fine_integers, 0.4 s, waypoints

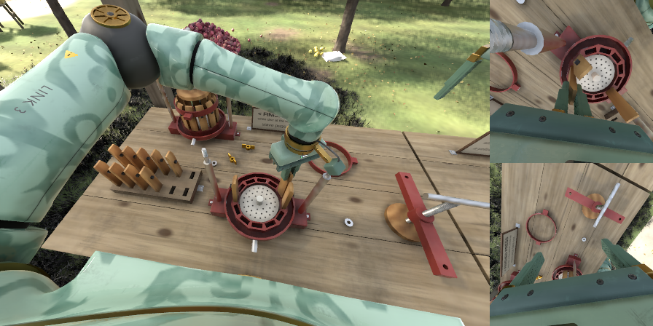R 470 -384 1172, 0 0 -100, -83 -56 0, 110. L 391 -68 988, 0 -1 -100, -50 86 -1, 11. Base. Head 9 54. Camera 137 11 1368, 58 9 -81, 15 -99 0
47044,-38398,117207,-27756,14663,75,11000,39146,-6753,98804,8185,-30298,149,1113,0,0,0,1518,9413

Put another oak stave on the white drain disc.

47052,-38417,117234,-27754,14675,140,11000,39269,-6767,97025,8157,-30331,-42,7,0,0,-1,1493,9417
